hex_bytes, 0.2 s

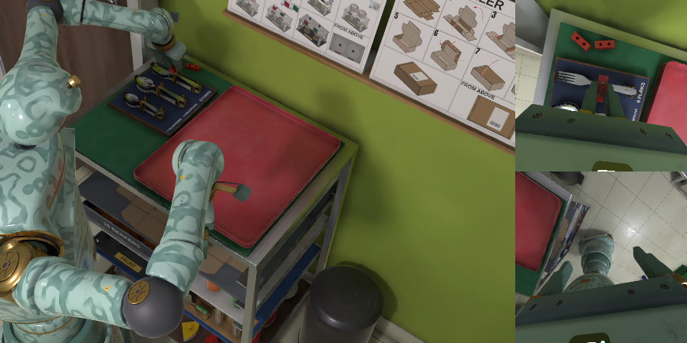R -48 1074 770, 0 100 0, 17 0 -98, 110. L -163 1268 1517, 19 93 32, 85 1 -53, 15. Base. Camera 2225, 5 75 66, 100 -7 0

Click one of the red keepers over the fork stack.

8008008008008008000008008008008078037F8EE1800800800
